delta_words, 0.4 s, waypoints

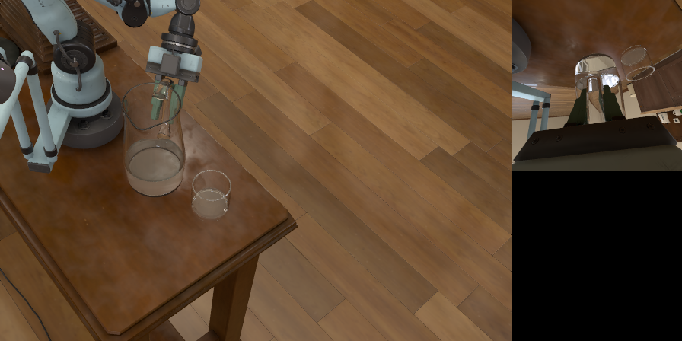R -84 803 781, -13 74 -66, 98 0 -20, 25. Camera 947, 9 77 63, 99 -12 0

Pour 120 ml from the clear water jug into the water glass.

R up 5 tipnear 2 close 25
